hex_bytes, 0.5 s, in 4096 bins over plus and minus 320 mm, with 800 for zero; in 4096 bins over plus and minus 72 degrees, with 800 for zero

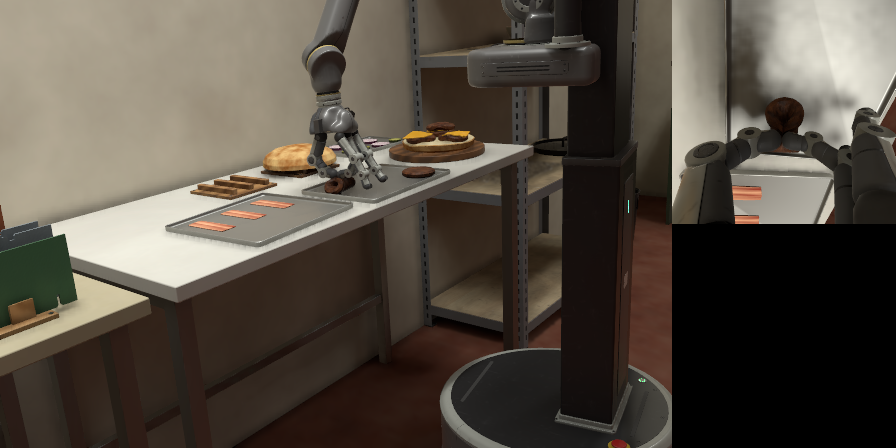R -21 366 1666, 5 100 -4, 84 -7 -54, 0, tips 0 -16 156, 30 102 174, 0 8 157, -30 94 177. Base. Camera 1252, -2 28 96, 100 8 0

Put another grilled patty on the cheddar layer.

8BF81A62C85D807879FFF8008167FF8008008008007F2801800800800800800800
